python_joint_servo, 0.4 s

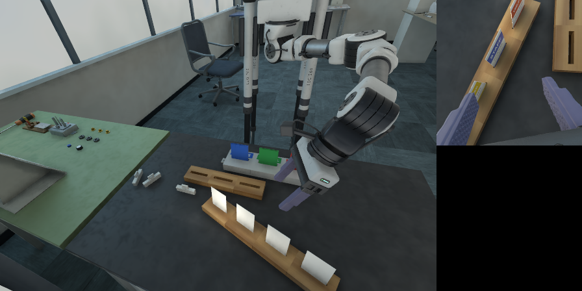R joints -46 99 97 65 52 73 66, 888 46 147, 11 -49 -86, -98 -18 -2, 73. Torso joints 612. Base. Camera 1205 16 523, -74 -27 -62, -27 96 -9
arm.servo_j([-0.810, 1.733, 1.690, 1.137, 0.904, 1.279, 1.159])
arm.gripper.move(0.073)
torso.move(0.612)
base.move(0.000, 0.000, 0.000)

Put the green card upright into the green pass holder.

arm.servo_j([-0.794, 1.753, 1.730, 1.073, 0.928, 1.164, 0.915])
